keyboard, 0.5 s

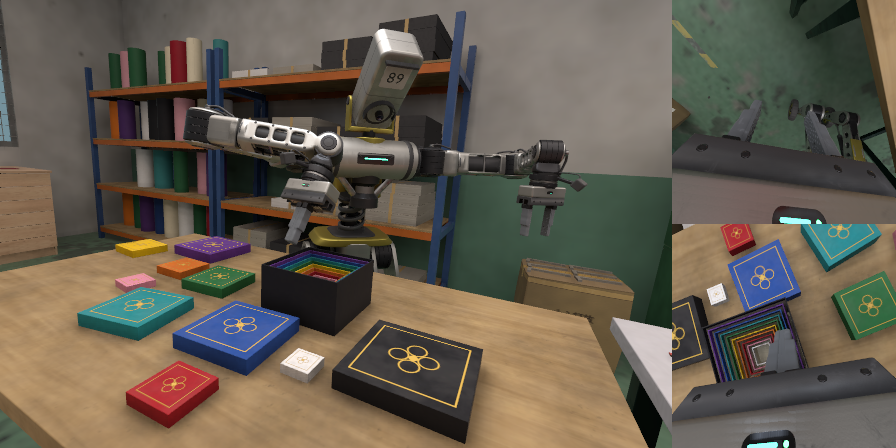R -79 157 652, -30 85 -43, -82 0 58, 0. L 545 160 874, 0 100 0, -96 0 -29, 61. Base. Camera 1097, 1 19 98, 100 -5 0

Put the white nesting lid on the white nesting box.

R> a1 w1 L> a1 B 0 0 -15.3
